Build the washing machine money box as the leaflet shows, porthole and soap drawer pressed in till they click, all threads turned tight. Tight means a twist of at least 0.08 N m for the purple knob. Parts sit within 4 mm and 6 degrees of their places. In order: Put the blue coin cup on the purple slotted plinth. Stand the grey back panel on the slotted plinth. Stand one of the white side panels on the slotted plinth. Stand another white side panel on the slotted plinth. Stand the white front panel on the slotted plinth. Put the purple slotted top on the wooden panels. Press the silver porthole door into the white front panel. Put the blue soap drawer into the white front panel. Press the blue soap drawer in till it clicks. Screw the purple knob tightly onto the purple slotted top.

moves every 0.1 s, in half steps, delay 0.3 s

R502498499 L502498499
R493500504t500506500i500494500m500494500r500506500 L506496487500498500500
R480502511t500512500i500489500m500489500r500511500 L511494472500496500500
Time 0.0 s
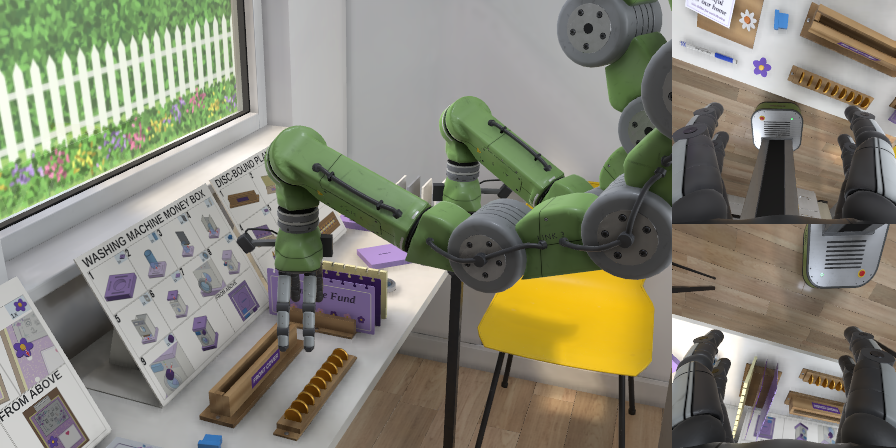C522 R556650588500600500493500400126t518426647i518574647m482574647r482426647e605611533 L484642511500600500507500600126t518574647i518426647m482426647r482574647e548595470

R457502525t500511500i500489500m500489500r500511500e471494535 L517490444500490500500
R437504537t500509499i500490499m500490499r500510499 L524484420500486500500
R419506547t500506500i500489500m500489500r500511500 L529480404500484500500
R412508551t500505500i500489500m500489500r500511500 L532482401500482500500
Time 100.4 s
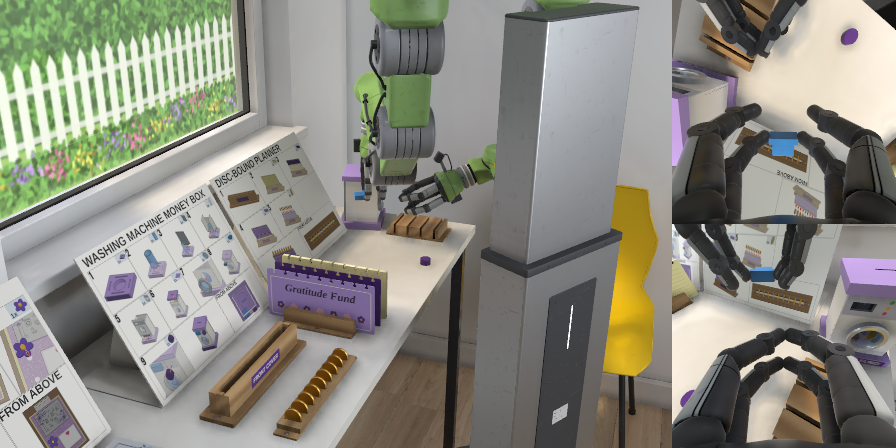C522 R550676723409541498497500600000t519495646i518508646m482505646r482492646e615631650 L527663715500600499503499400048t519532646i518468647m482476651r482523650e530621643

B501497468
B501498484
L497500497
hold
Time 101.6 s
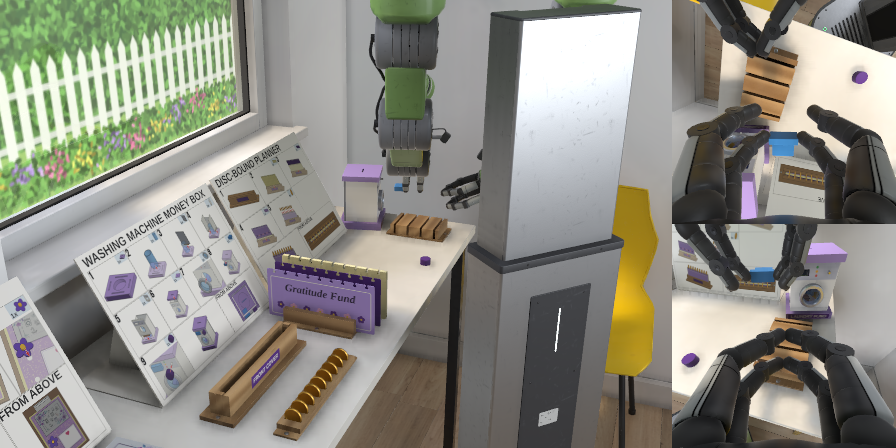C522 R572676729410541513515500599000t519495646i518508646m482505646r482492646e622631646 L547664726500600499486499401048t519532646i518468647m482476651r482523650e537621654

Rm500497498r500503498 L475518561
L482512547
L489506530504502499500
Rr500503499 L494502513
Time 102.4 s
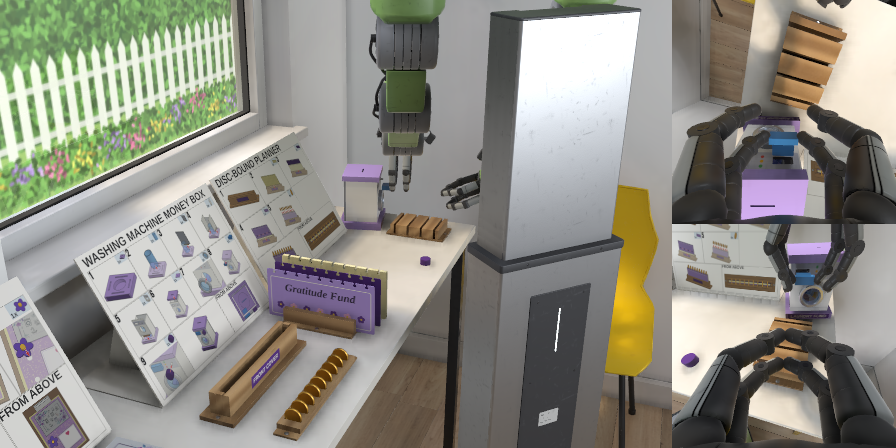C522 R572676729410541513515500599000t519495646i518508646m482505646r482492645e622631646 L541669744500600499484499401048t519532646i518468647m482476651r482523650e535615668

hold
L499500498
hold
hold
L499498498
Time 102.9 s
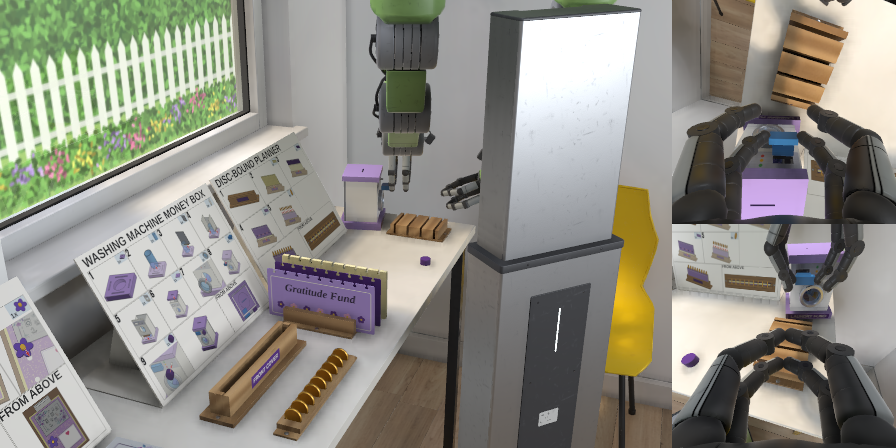C522 R572676729410541513515500599000t519495646i518508646m482505646r482492646e622631646 L540669744500600499484499401048t519532646i518468647m482476651r482523650e535615668

hold
Rm500496499
L496498499
L492496498502500501500
L490494499
L490496499502500501500
L488498498
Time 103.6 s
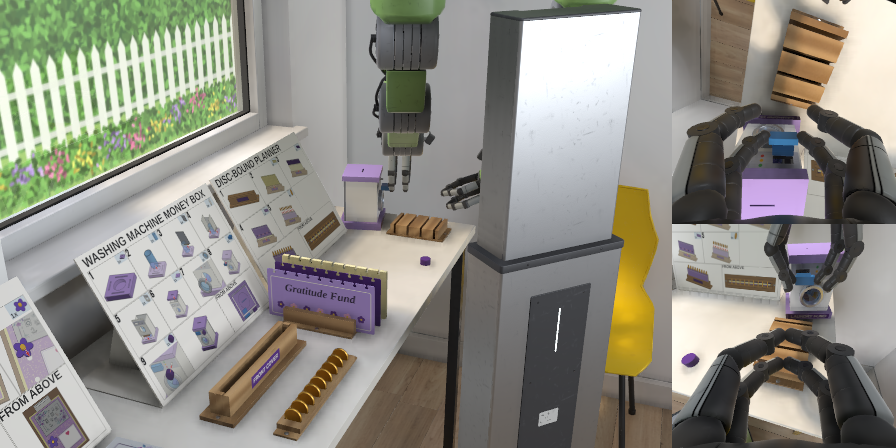C522 R572676729410541513515500599000t519495646i518508646m482505646r482492646e622631646 L540670744500600499484499401048t519532646i518468647m482476651r482523650e535615668

L488500498
L488498498
L485498500
L484498499
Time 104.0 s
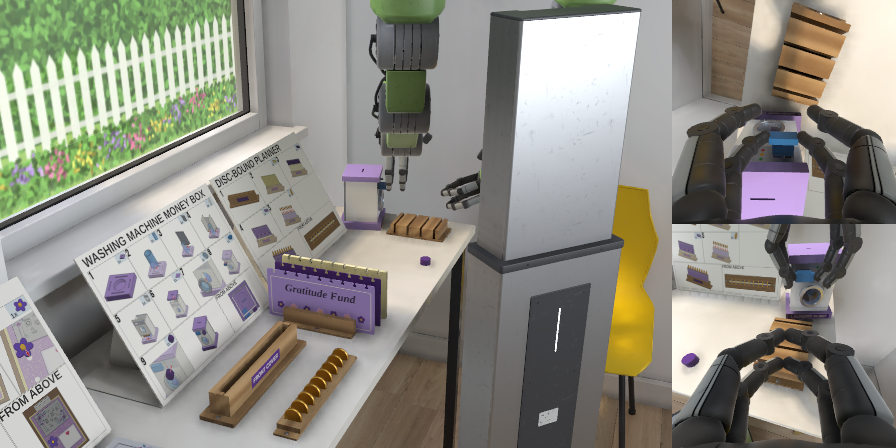C522 R572676729410541513515500599000t519495646i518508646m482505646r482492646e622631646 L538669745500600500484500401048t519532646i518468647m482476651r482523650e534615667

L483500501
L485498500
hold
hold
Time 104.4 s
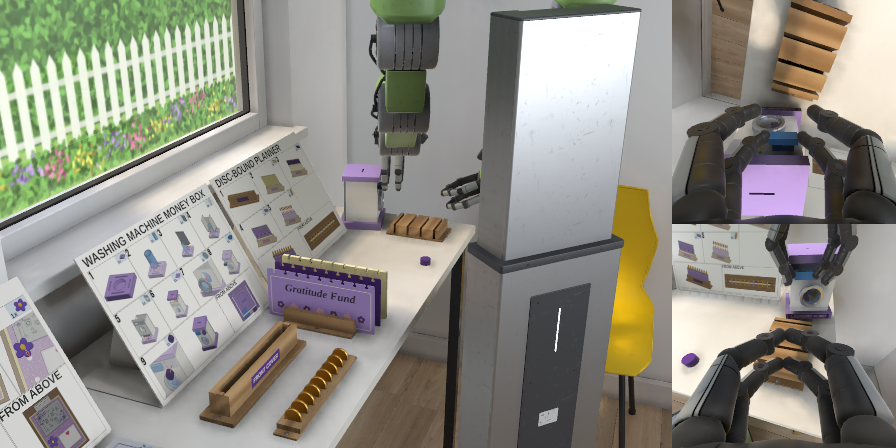C522 R572676729410541513515500599000t519495646i518508646m482505646r482492646e622631646 L535669745500600500484500401048t519532646i518468647m482476651r482523650e533615668

hold
Lm500507499r500493499
Lm500501500r500499500
Rr500504499 Lt500501500i500499500m500499500r500501500
Lt500502500i500498500m500498499r500501499
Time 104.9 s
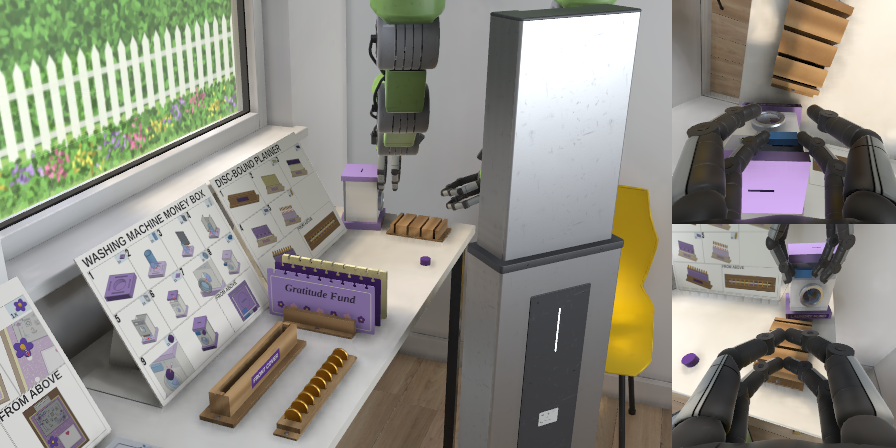C522 R572676729410541513515500599000t519495646i518508646m482505646r482492646e622631646 L533669745500600500484500401048t519532646i518468647m482476651r482524651e532615668

Lt500503500i500497500m500498499r500502499
Lt500504500i500496500m500497499r500503499
Lt500508500i500491500m500491498r500508498
Li500493500m500488496r500510497
Lt500503500i500497500m500486496r500510498
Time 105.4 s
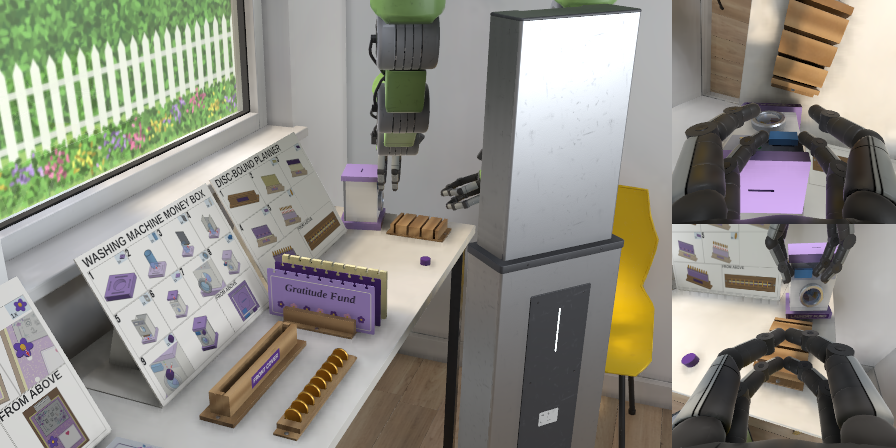C522 R572676729410541513515500599000t519495646i518508646m482505646r482492646e622631646 L533669745500600500484500401053t519534646i518466647m482474650r482526650e532615668

Lt500498500i500502500m500494498r500506498
L506500495t500496500i500504500m500499500r500502499
L518500495t500496500i500504500m500503500
L527498494r500499500
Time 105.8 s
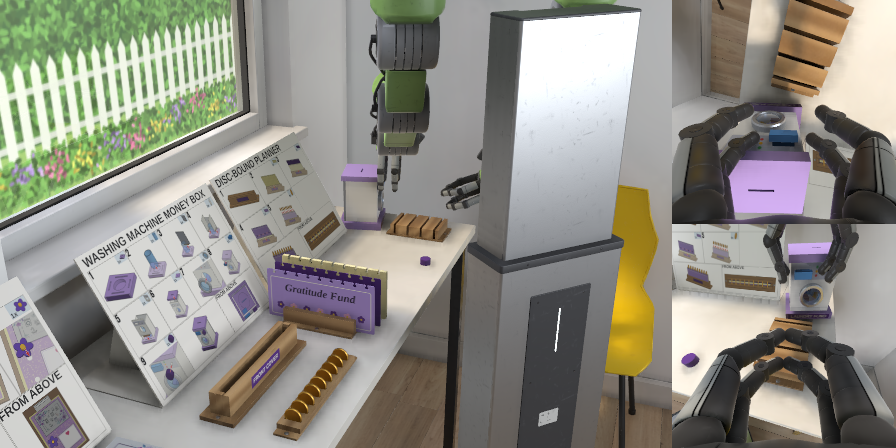C522 R572676729410541513515500599000t519495646i518508646m482505646r482492646e622631646 L533669745500600500484500401065t519541646i518459647m482462646r482536647e532615668

L530498492m500502500
L521498492
L510500495
hold
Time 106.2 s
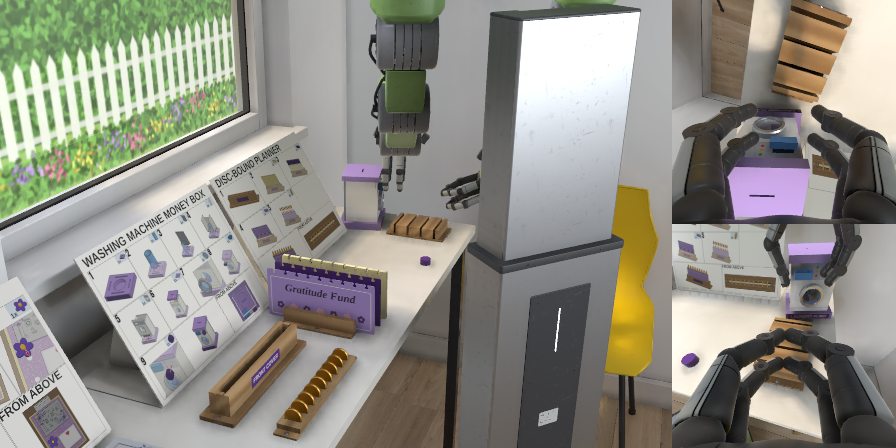C522 R572676729410541513515500599000t519495646i518508646m482505646r482492646e622631646 L538669745499600500484500401057t519536647i518463647m482463646r482536647e534615667

hold
hold
R486498504 L496480501
R469498512 L493462504
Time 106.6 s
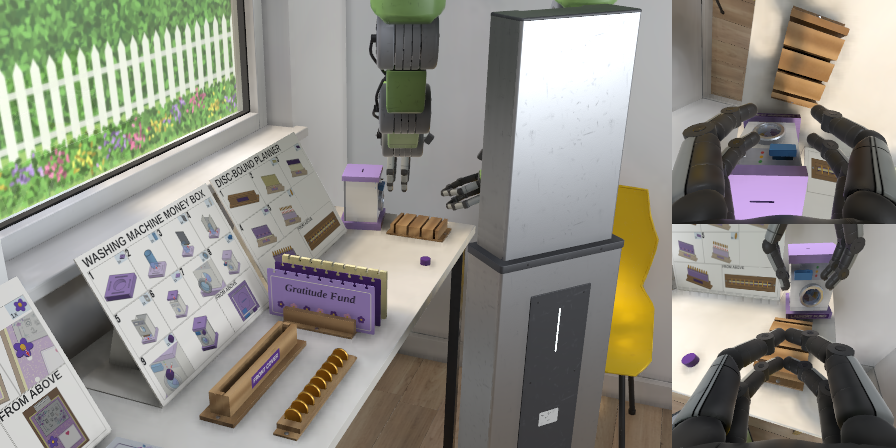C522 R572676729410541513515500599000t519495646i518508646m482505646r482492646e622631646 L539669744499600500484500401057t519536647i518463647m482464646r482536647e535615667

R446498521 L481444513
R428500531 L468438517
R415498539500502500500 L449440522
R408498541 L438452525
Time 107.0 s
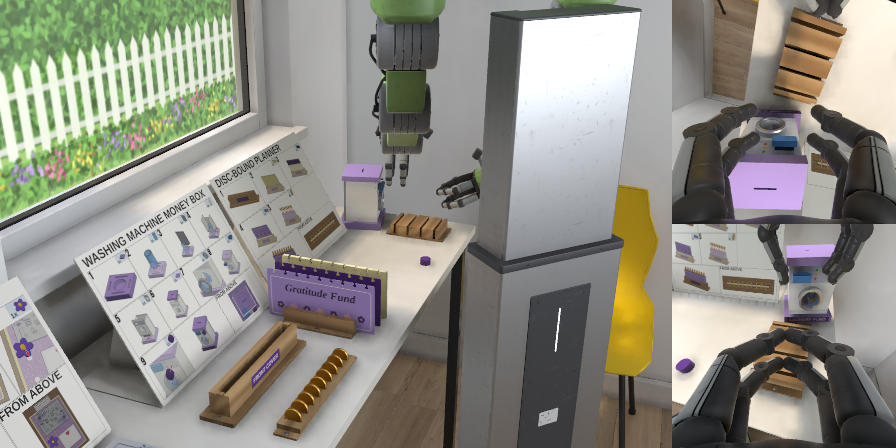C522 R567676731410541513515500599000t519495646i518508646m482505646r482492646e622631647 L538664745500600500484500401057t519536647i518463647m482464647r482536647e535614668

R411498538501502498500 L432472523500502500500
R421498533r500503498 L433488522
R441498524 L438506517
R462496516 L450520514500500500500
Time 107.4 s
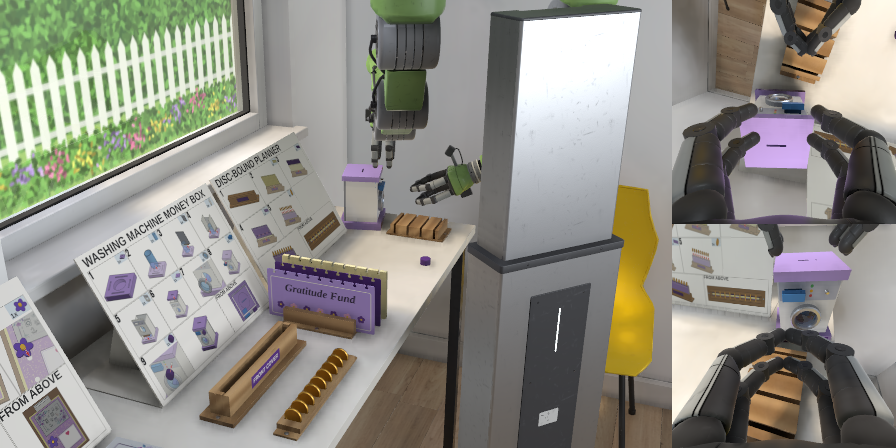C522 R550676739410541513515501599000t519495646i518508646m482505646r482492646e621632656 L528654750500600500484500401057t519536647i518463647m482464647r482536647e531608673

R481498507 L469528507
L487530502
L496530499
L499528498
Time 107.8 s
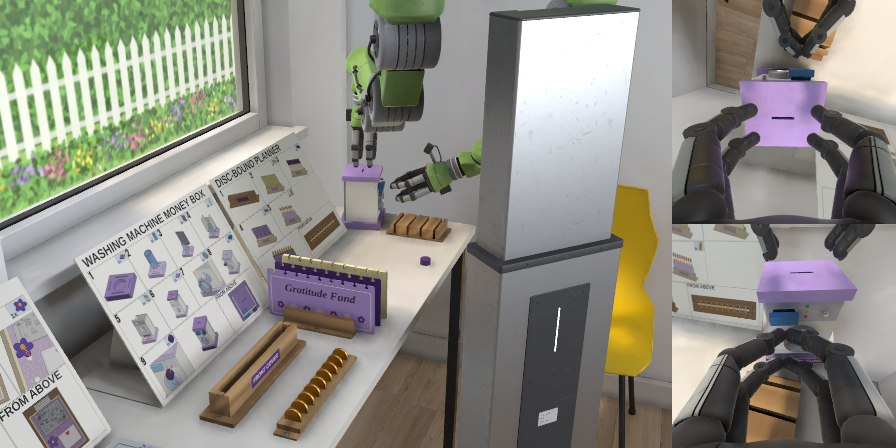C522 R539676744410542514515501599000t519495646i518508646m482505646r482492646e618631664 L516657754500600500483500401057t519536647i518463647m482464647r482536647e524604678

L499526496
R501500498500502500500 L500532494
L500534494
R497502503
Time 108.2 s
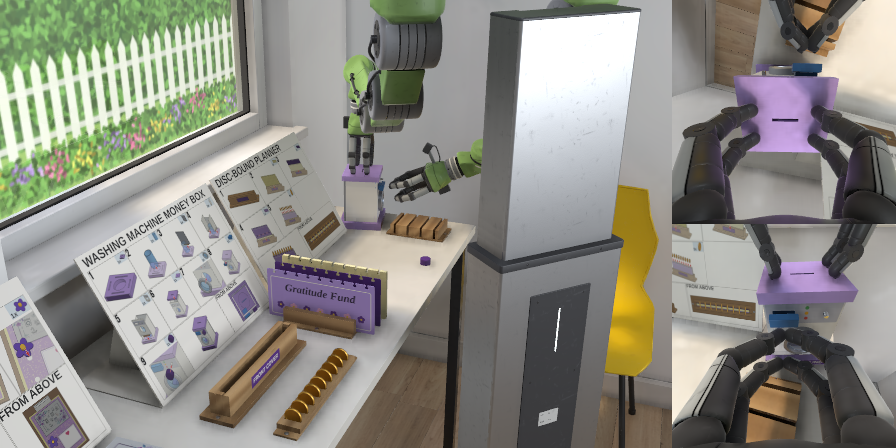C522 R539675744410542514516500599000t519495646i518508646m482505646r482492646e618631664 L515661755500600501483501401056t519536647i518464646m482464646r482537646e524604678

Lr500498501
Rt500503499
Lt500499501m500499501r500497502
Lt500498501i500499501m500498501
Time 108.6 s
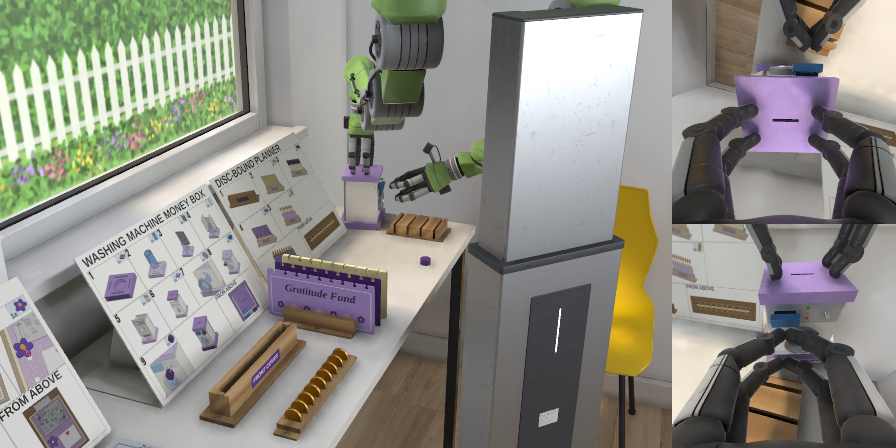C522 R539675744410541515516500599000t519495646i518508646m482505646r482492646e618631664 L515661755499600501483501401056t519537646i518464646m482465646r482537646e524603679

hold
R497502503 Lr500496502
Lm500498501
Lt500498500i500499501
R497500503t500502499
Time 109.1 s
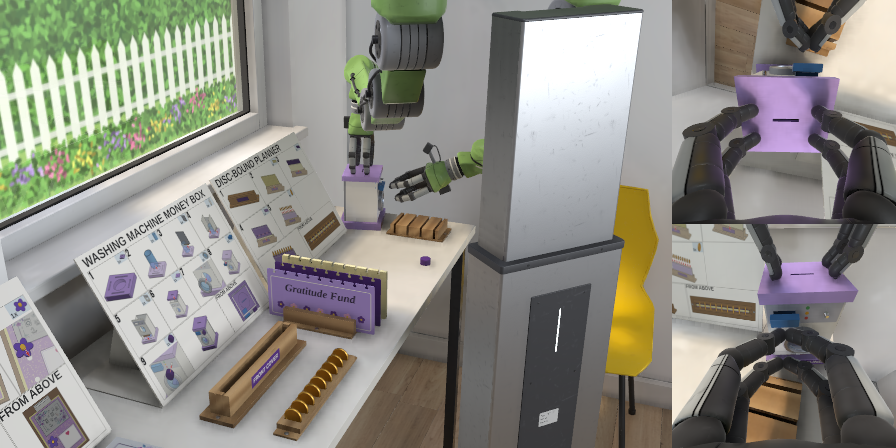C522 R539675744410542515516500599000t519496646i518508646m482505646r482492646e618631664 L515661755499600500483500401056t519537647i518464646m482465646r482537646e524603679

Lm500497501r500496501
R495502503 Li500498501
R489502503
R486502506 Lr500495502
R486502506
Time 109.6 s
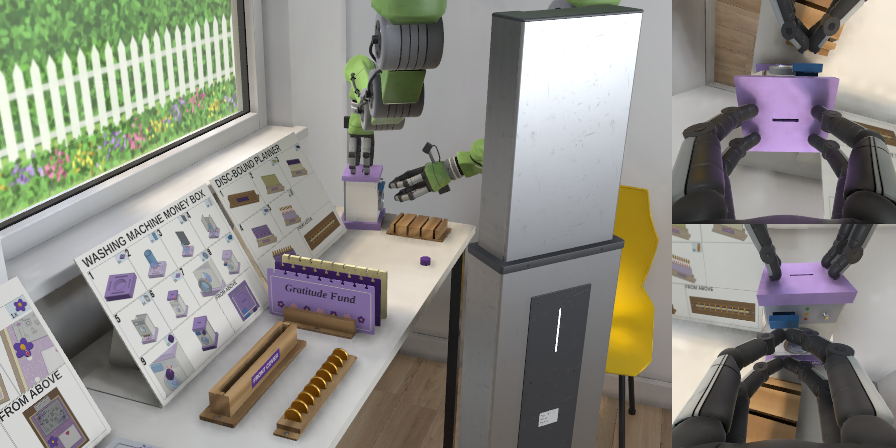C522 R538675744410541515516500599000t519495646i518508646m482505646r482492646e618631664 L515661755499600501483500401056t519536647i518464646m482465647r482537646e524603679

R486504504
R486502504
R486500504
R488500507t500508496i500488495m500488494r500512495
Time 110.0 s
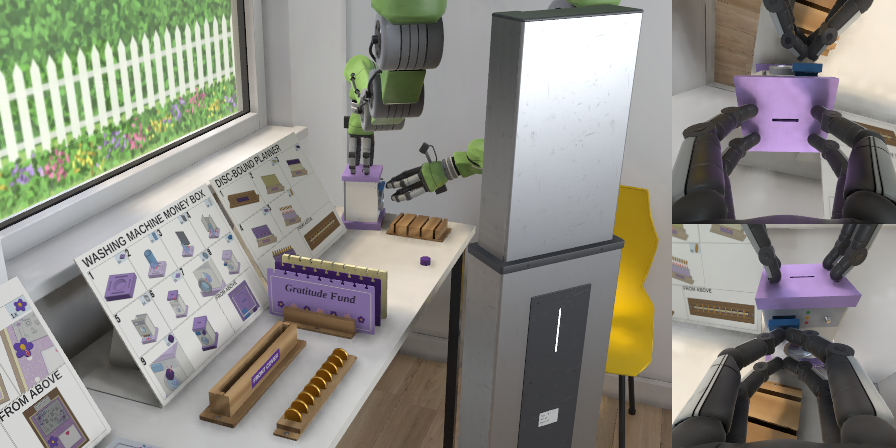C522 R536676745410541515516500599000t519495646i518508646m482505646r482492646e617631665 L515661755499600501483500401056t519536647i518464646m482464647r482537647e524603679

R488502505t500520487i500471482m500471481r500529482 Lr500495501
R486502506t500531478i500458467m500459465r500542467 Lm500497500
R486502504t500531477i500457465m500458464r500543465
Rt500530478i500458466r500542466 Li500498502
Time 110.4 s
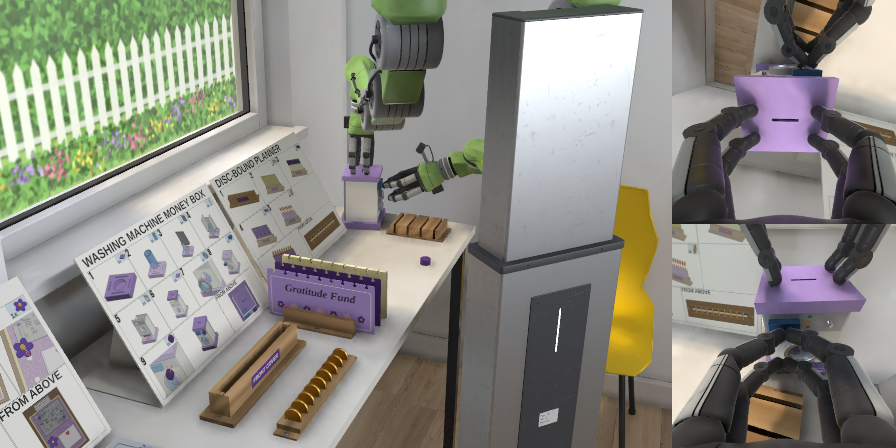C522 R534675745410541515516500599000t518497645i518507645m482504645r482493645e616631666 L515661755499600501483500401056t519536647i518464646m482464647r482537647e524603679

R495502503m500458465
R504502501 Lr500494501
R513502500 Lm500501500
R518502497t500530479i500457467m500457465r500543467 Lm500502500
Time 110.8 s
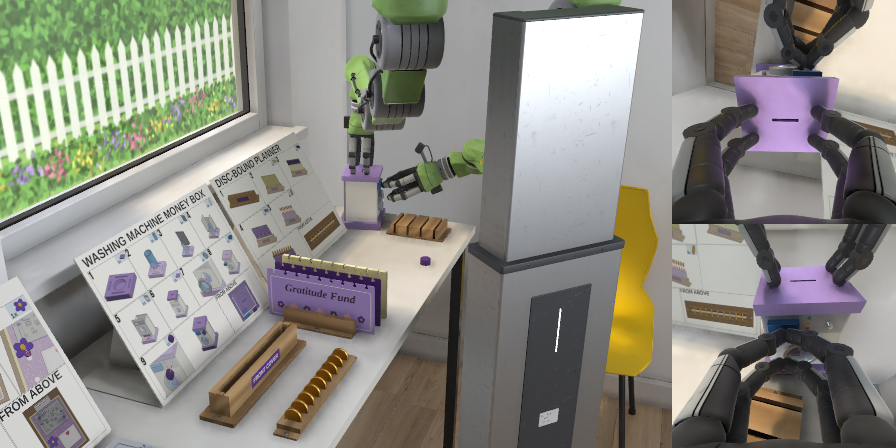C522 R534675745410541515517500599000t518498644i518507645m482503645r482495644e616631666 L515660755499600501483501401056t519536647i518464647m482462647r482537647e524603679

R515502500
R508502502i500457466r500543466
Rm500457464 Lt499499499r500493501
hold
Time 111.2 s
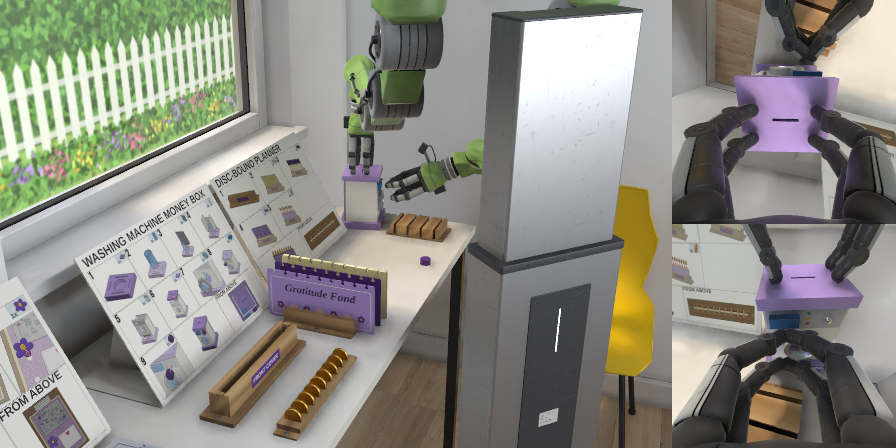C522 R536675744410541515517500599000t518498644i518507645m482503645r482495645e617631665 L515660755499600501483501401055t519535647i518464647m482463647r482537646e524604679

Li500497501
Rt500525483i500463474m500463472r500537473 Lt501501500
Rt500519488i500471482m500470480r500529481
R497504503t500512493i500480489m500479487r500520488
Rt500505497i500489495m500489494r500511495 Lr500492501
Rt500499500i500499500m500499499r500501499
R499502504t500499500r500501499 Lm500501500
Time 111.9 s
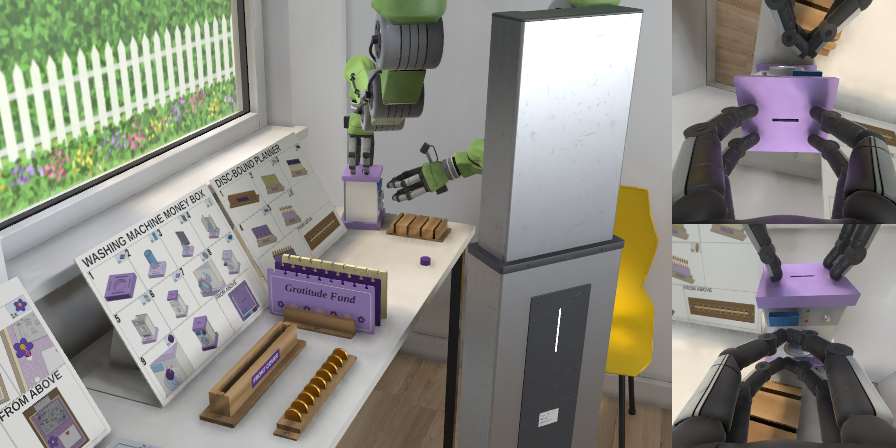C522 R537675744410542515516500599000t518498645i518507645m482504646r482494645e617631665 L515661755499600501483501401055t518535646i518464647m482463647r482537646e524604679

Rt500500499i500500499 Li500497501
R499502502501498498500i500499499m500498498r500502499
R500504494504496493500t500496500i500504500m500503500r500497500
R501506484507492485500t500486501i500512501m500513501r500488501
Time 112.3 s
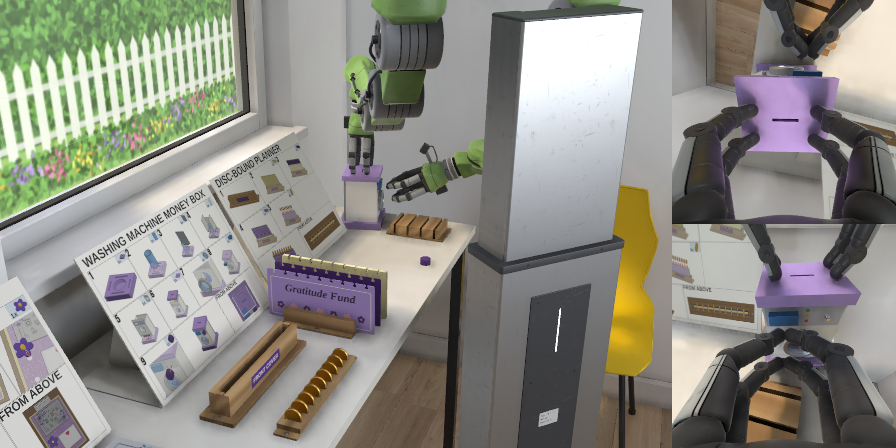C522 R537676745410542515516500599000t518494646i518508646m482506646r482492646e617631665 L515661755499600501483501401055t519535646i518464647m482464647r482537646e524604679

R504510466511484476500t500482501i500516501m500519501r500482501 Lr500491501
R506514452516476467500t500486501i500513501
R510518438520468460500r500492500
R511520430522460454500t500498500i500502500m500503500r500498500
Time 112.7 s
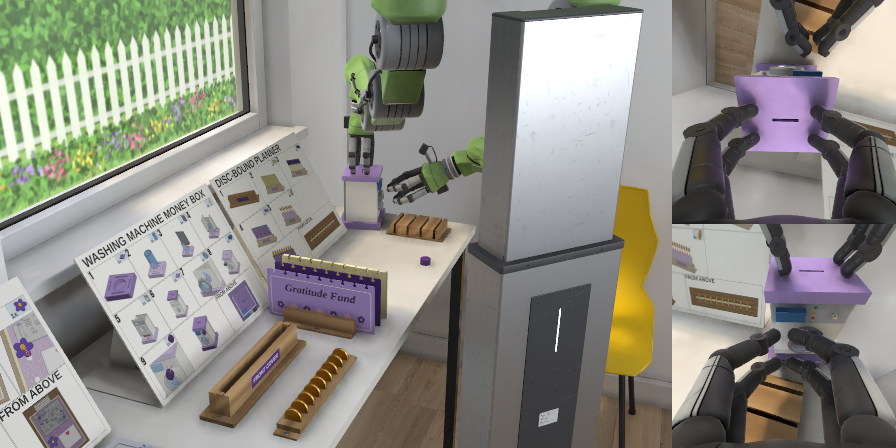C522 R538677741414549512510494599019t518482646i518518646m482516646r482483646e618631663 L515661755499600501483501401055t519535646i518464646m482464647r482537646e524604679

R512522426523454453500 Lm500502499
R512522424522452454500t500501500i500499500m500499500r500501500
R514522421520450456500 Lm500501500
R515524417517448457500r500501500 Lm500499500
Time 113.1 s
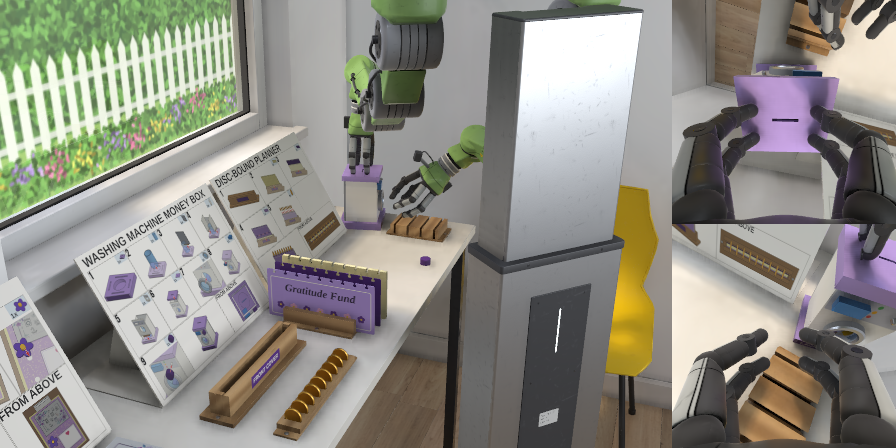C522 R540680728428569503485480597032t518476646i518524647m482525647r482475647e619630659 L515661755499600501483501401055t519535646i518464646m482464647r482537646e524604679

R513522414517446457500m500499500r500501500
R516524411517446457500 Lm500499500
R517522409517448457500t500501500i500499500m500499500r500501500
R518522412517452459500
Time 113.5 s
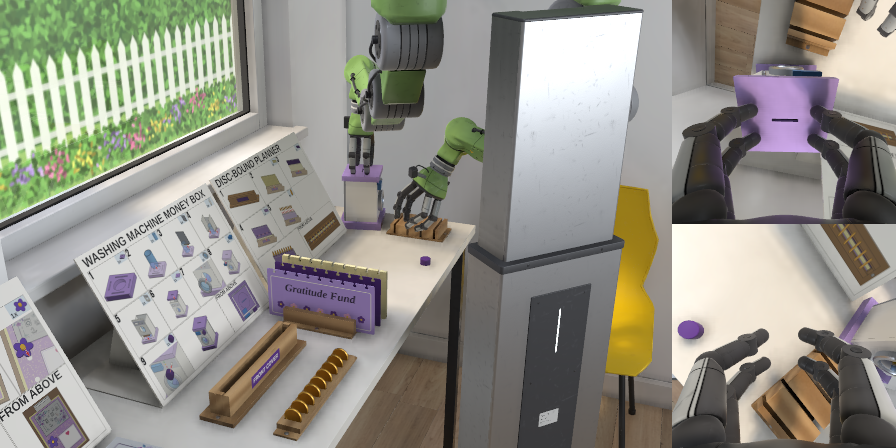C522 R544685711453588493446477581030t518477646i518523647m482524646r482476646e620628655 L515661755499600501483501401056t519535646i518464646m482465646r482536646e524604679

R517518424515460463500 Lr500491502
R515518438512468466500
R508512459508476473500 Lr500491502
R504508474503484482500
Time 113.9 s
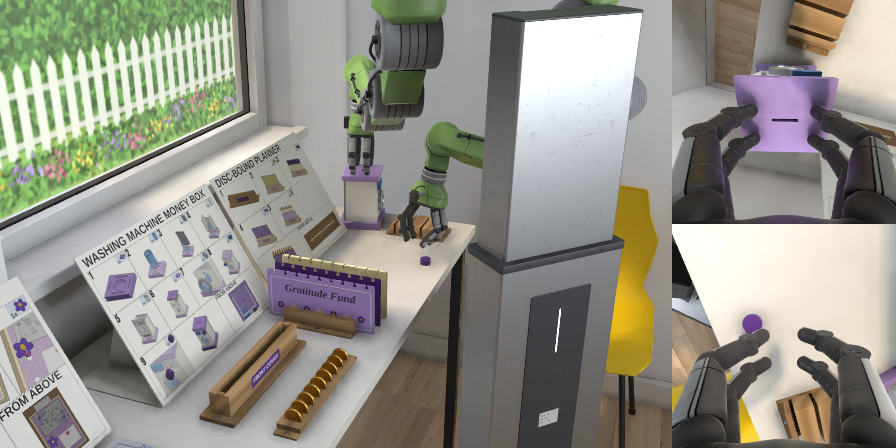C522 R549690692483598495417488554029t518477646i518523647m482523646r482477646e622627651 L515661755499600501483501401056t519535646i518464646m482464646r482536646e524604679

R502506488
R499504498501498498500
Li500499501
hold
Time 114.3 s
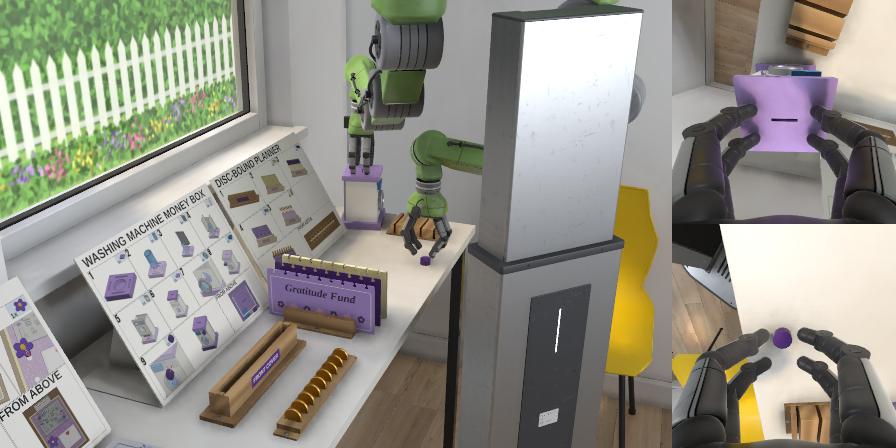C522 R552691684500600500409500541029t518478646i518523647m482523646r482477646e621627652 L515660755499600501483500401056t519535646i518463647m482464646r482536647e524603679

R499502504498500499500t500502500i500497500m500498500r500502500 Lr500492501
R499510504t500504500i500495500m500495500r500505500
R498518506t500504500i500495500
R499524504t500504500i500495500m500495500r500505500
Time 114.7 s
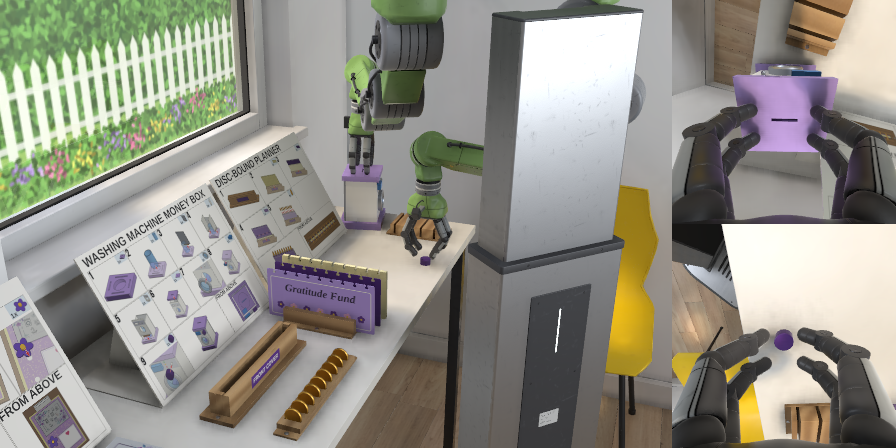C522 R552692683500600501409500541028t518478646i518522647m482522646r482477646e621627652 L515660755499600500483500401056t519535646i518463647m482464646r482536647e524603679

R499524504t500504500i500495500m500495500r500505500
R499518504t500504500i500495500m500495500r500505500
R499512504t500504500i500495500m500495500r500505500 Li500500501
R499508504t500504500i500495500m500495500r500505500
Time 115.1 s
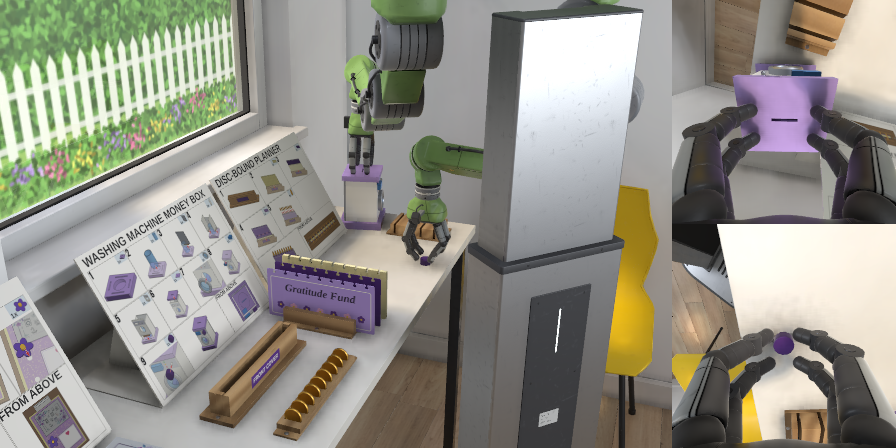C522 R552696684500600500409500540016t518483646i518516647m482517646r482483646e621627652 L515660755499600501483500401056t519535646i518463647m482464646r482536647e524603679

Rt500504500i500495500m500495500r500505500
Rt500504500i500495500m500495500r500505500
Rt500504500i500494500m500495500r500505500 Lr500492500
Rt500504500m500495500r500505500
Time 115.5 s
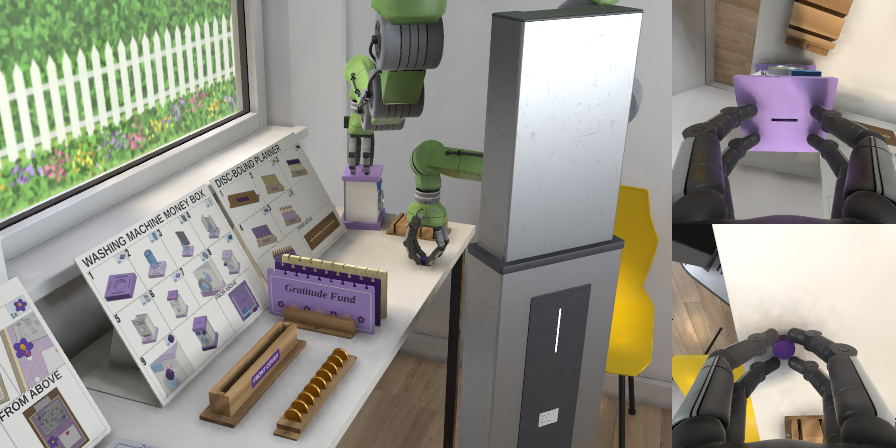C522 R552697684500600500409500540005t518488646i518510647m482511647r482489647e621628652 L515660755499600501483500401056t519535646i518463647m482464646r482536647e524603679

Rt500505500r500505500
Rt500503499i500494498m500495498r500505498 Lr500492501
Rt500510496i500484493m500485493r500515493 Li500500502
R499500502t500516492i500476487m500476487r500524487
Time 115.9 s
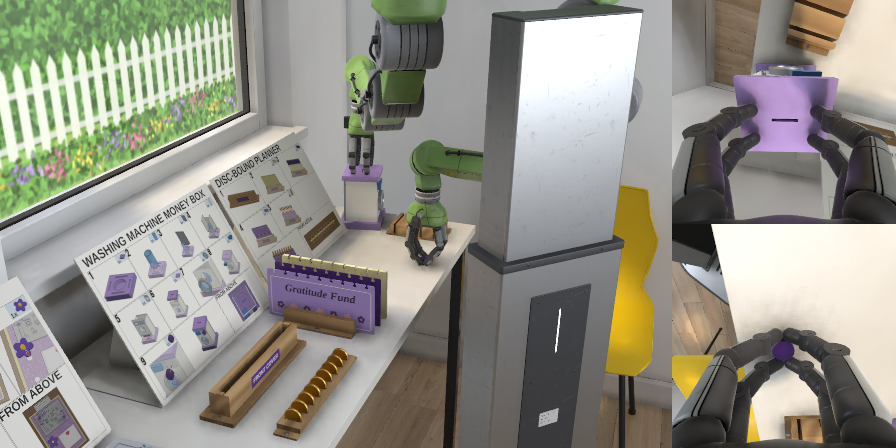C522 R552697684500600500409500540000t518492647i518507647m482507647r482492647e621628652 L515661755499600501483501401056t519535646i518464646m482464646r482536646e524604679

R499490502500498500500t500517490i500474484m500474485r500526485
R496476505501496502500t500517491 Li500500501
R494464513508490509500i500475485
R493460523514484517500
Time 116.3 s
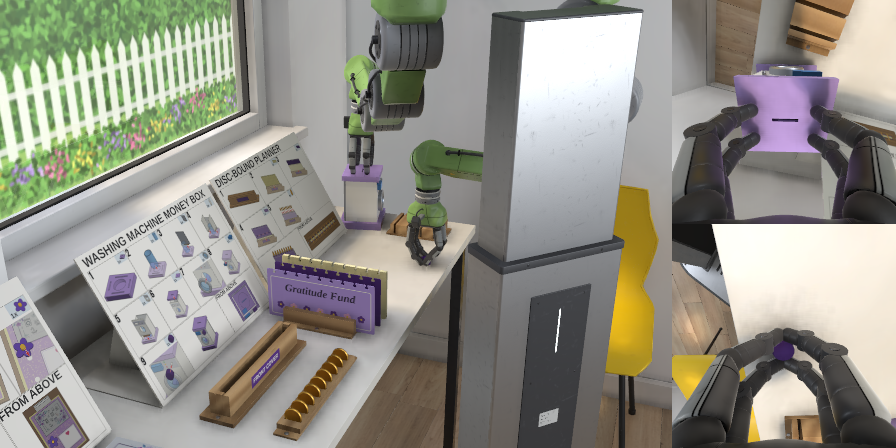C522 R552696684500600500408500540000t519494646i518505647m482505646r482495647e621628652 L515661755499600501483501401055t519535646i518464647m482464646r482537646e524604679

R487456542520476525500 Lr500491501
R481456563522470530500
R478462581526466533500
R474468592529462536500
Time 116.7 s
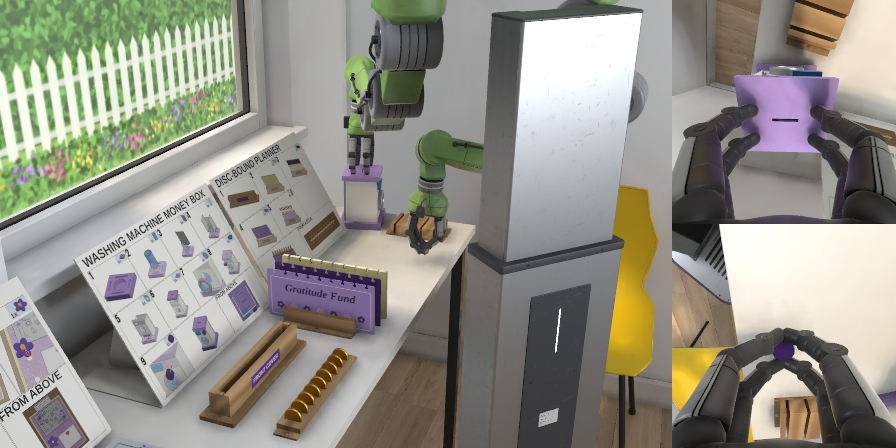C522 R551689687491599507406489532000t519494646i518505647m482505646r482495647e624627650 L515661755499600501483501401055t519535646i518464647m482464646r482537646e524604679

R474474601531458536500
R475480605532456539500
R479486604533456541500 Lr500491501
R484488602537458543500
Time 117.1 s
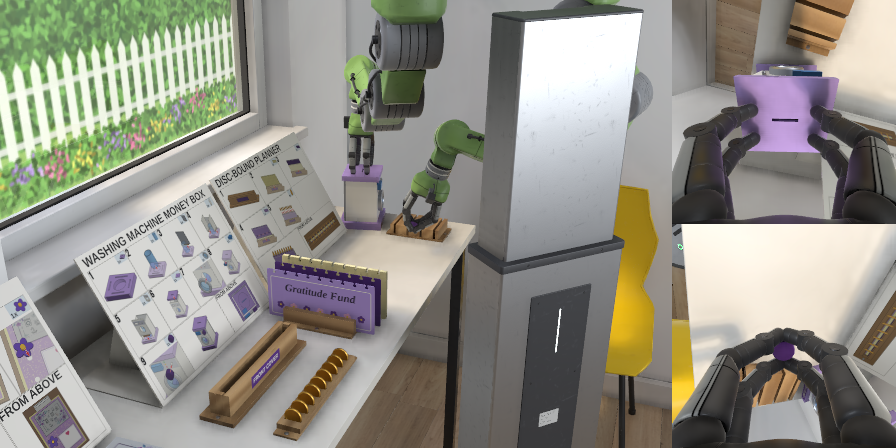C522 R545680706461590519408460499000t519494646i518505647m482505646r482495647e628629646 L515661755499600501483501401055t519535646i518464647m482464646r482537646e524604679

R489490599539460543500
R490494595539464543500
R493494594541466546500
R493494592542470548500
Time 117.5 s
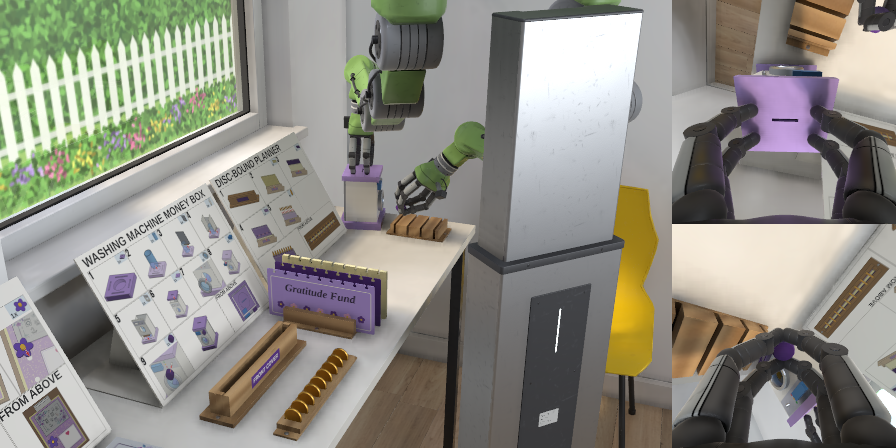C522 R540677726431569522429441461000t519494646i518505647m482505646r482495647e624632648 L515661755499600501483501401055t519535646i518464647m482464646r482537646e524604679

R494496588544474549500
R495498584544478549500
R496498576539486545500 Lr500490502
R497498566532492539500
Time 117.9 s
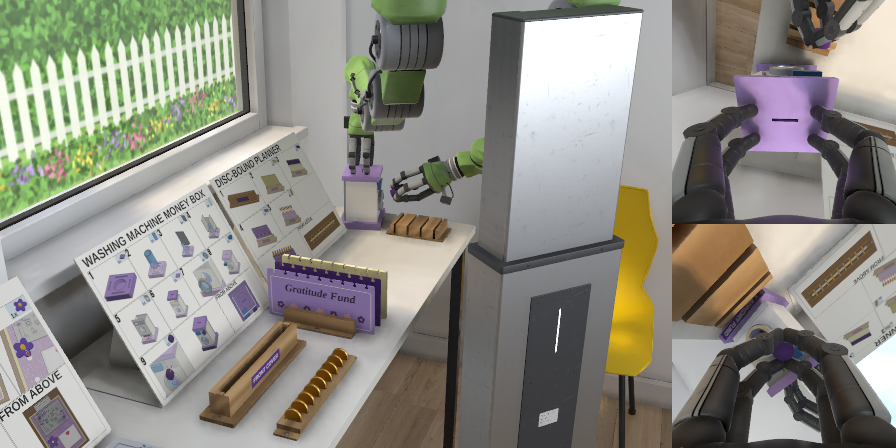C522 R539674742411540520458438434000t519494646i518505647m482505646r482495647e620635656 L515661755499600501483501401055t519535646i518464647m482464646r482537646e524604679

R496502547525496528500 Lr500490501
R497500532518498518500
R496502513508500507500
Lr500489501
